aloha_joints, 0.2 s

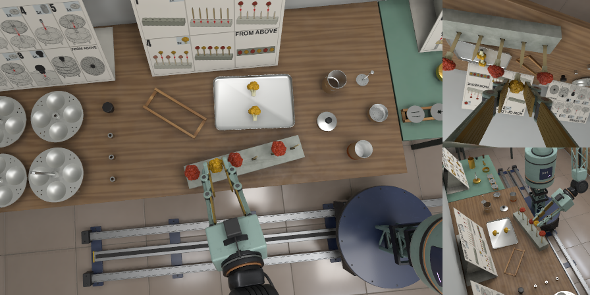R joints 6 47 111 88 -56 -26, 796 -363 1002, 14 -85 -51, 99 16 -1, 38. Torso joints 157. Base. Camera 789 -314 1807, -1 -13 -99, -99 10 0
[0.104, 0.824, 1.939, 1.544, -0.985, -0.452, 0.21, 0.157, 0.000, 0.000, 0.000]

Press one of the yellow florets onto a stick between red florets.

[0.098, 0.842, 1.930, 1.540, -0.995, -0.445, 0.19, 0.157, 0.000, 0.000, 0.000]
